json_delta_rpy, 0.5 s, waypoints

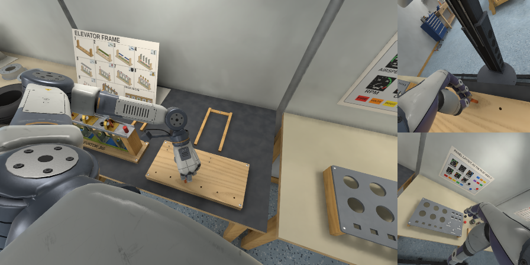R 392 -470 557, 0 0 -100, 100 0 0, 96, tips 15 -12 123, 21 106 124, 4 106 125, -13 107 122, -28 104 102. L 311 239 98, 0 0 -100, 57 82 0, 0, tips 15 -39 124, 24 -54 126, 6 -54 125, -10 -40 63, -21 -39 56. Base. Camera 112 42 702, 51 34 -79, 56 -83 0

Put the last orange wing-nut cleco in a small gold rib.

{"right": {"position": {"x": 0.1, "y": 0.5, "z": 0.0}}, "left": {"position": {"x": -0.1, "y": -0.2, "z": 7.1}, "rotation": {"roll": -0.2, "pitch": 0.1, "yaw": 0.5}, "thumb": {"thumb_x": 2.0, "thumb_y": -12.8, "thumb_z": -4.6}, "index": {"index_x": -1.6, "index_y": 8.1, "index_z": -2.9}, "middle": {"middle_x": -0.4, "middle_y": 7.0, "middle_z": -2.9}, "ring": {"ring_x": 0.1, "ring_y": -0.9, "ring_z": -5.4}, "little": {"little_x": -0.3, "little_y": -1.2, "little_z": -4.0}}, "base": {"forward": 0.0, "left": -0.1, "turn_left": 0.0}}
